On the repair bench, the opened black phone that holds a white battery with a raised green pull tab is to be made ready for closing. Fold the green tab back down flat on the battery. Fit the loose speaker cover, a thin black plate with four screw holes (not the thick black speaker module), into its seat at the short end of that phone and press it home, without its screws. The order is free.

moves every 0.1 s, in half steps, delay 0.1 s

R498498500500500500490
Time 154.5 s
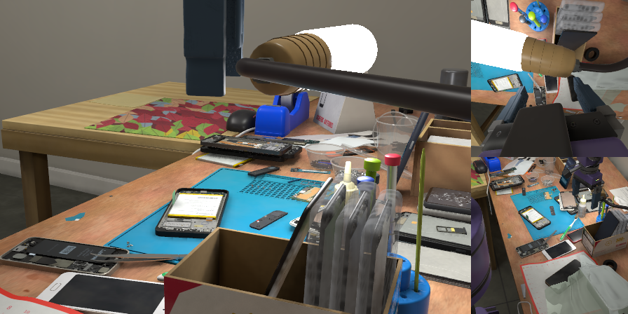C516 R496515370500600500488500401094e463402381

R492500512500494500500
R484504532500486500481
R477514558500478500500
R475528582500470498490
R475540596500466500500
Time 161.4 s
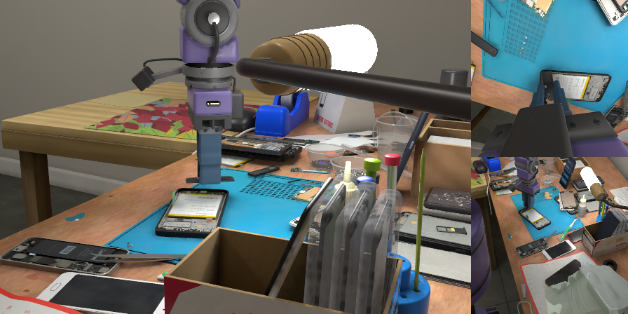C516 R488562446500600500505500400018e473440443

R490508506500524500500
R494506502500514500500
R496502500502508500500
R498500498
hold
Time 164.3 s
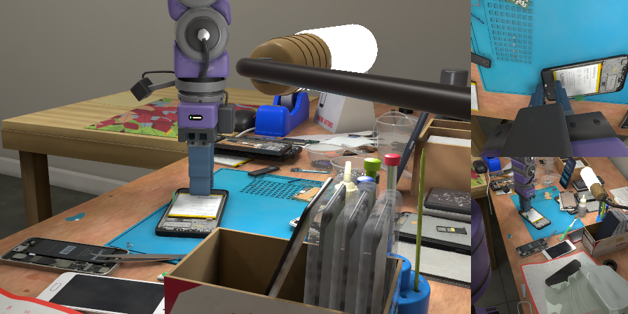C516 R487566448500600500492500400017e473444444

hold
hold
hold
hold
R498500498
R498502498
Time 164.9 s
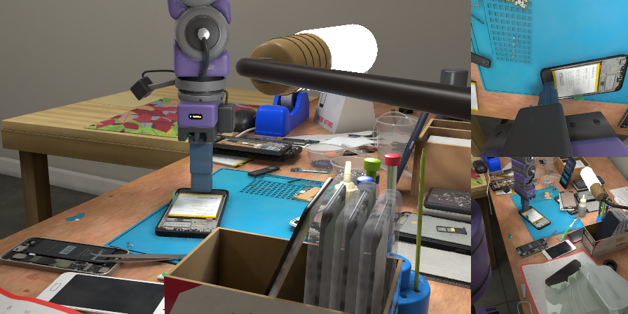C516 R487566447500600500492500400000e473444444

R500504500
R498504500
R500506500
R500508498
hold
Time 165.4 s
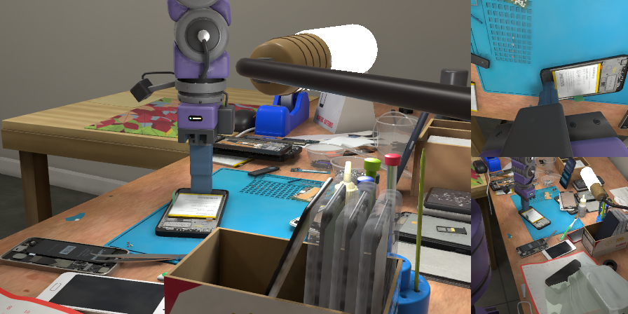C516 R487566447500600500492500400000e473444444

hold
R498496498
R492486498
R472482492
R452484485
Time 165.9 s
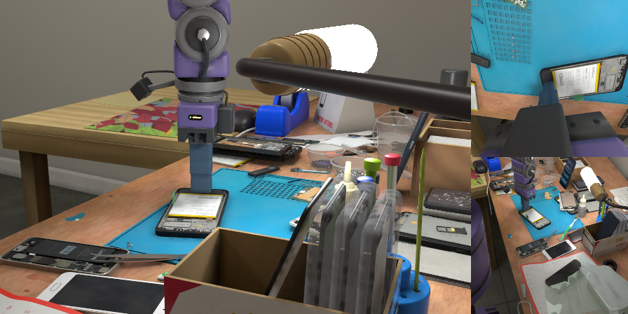C516 R486565447500600501492501400000e472442444

R444490479
R450494475
R457498465
R475500462
R489500462
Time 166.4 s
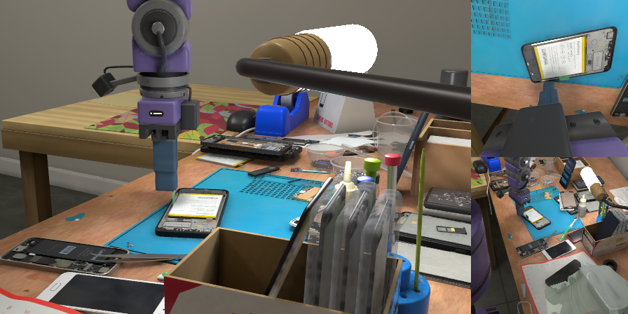C516 R474563440500600501492501400000e470440437

R500498470
R514498480
R522500490
R522502494
R522504496
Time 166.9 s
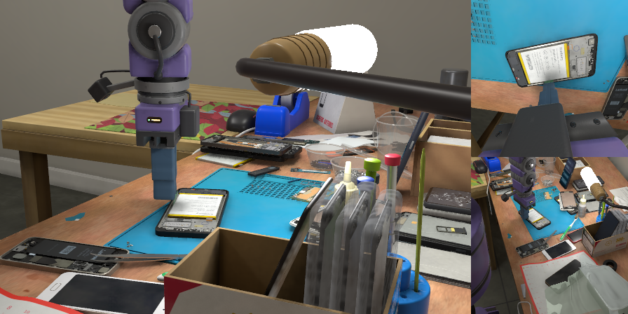C516 R477564435500600500492500400000e472441433

R518504498
R512504498
R504502498
R500502498
hold
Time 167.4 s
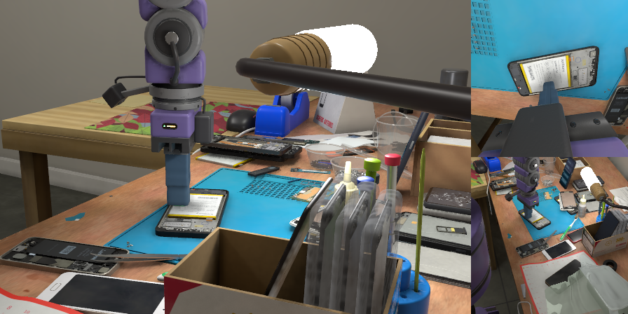C516 R480566434500600500492500400000e473443433

hold
R500488498
R500470498500500498540
R492444498500500498540
R484424498500500500540
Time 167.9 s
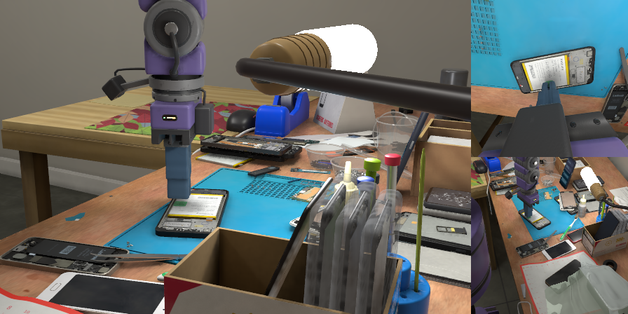C516 R479560434501600500492500400011e471436433

R474412496500500500540
R460410491500500502540
R450418489500500502540
R444432489500500502540
R450450491500500502540
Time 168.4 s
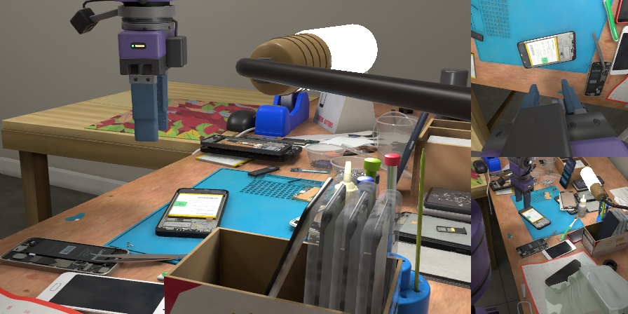C516 R469538432501600501492501400056e461415431

R460466493500500502538
R478482496
hold
hold
hold
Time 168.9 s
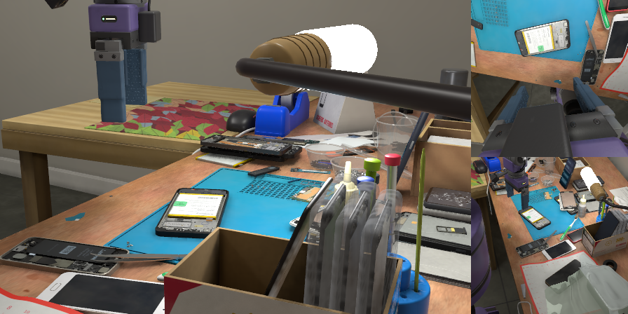C516 R464534432500600501492501400094e458411430

hold
hold
hold
hold
hold
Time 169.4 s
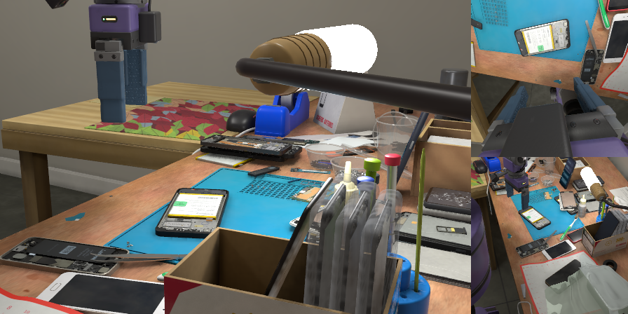C516 R464534432500600501492501400094e458411430

hold
hold
hold
hold
hold
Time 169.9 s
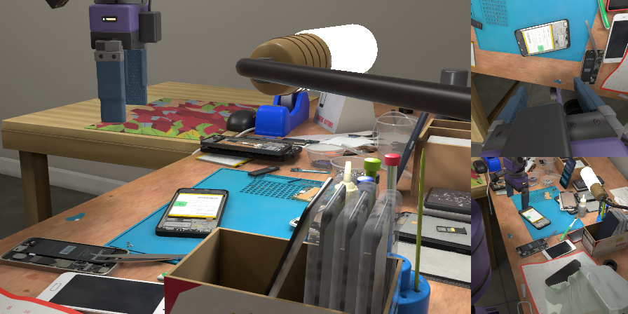C516 R464534432500600501492501400094e458411430

done
